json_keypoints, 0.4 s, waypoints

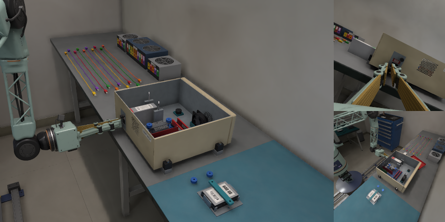R 605 528 844, 100 0 0, 0 -95 31, 12. Base. Camera 283 -414 1512, 44 73 -52, 87 -49 5
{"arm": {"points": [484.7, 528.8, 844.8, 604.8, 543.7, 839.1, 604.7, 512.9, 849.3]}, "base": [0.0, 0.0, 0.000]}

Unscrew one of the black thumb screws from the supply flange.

{"arm": {"points": [479.8, 533.4, 841.3, 599.8, 542.1, 830.3, 599.9, 524.9, 851.2]}}
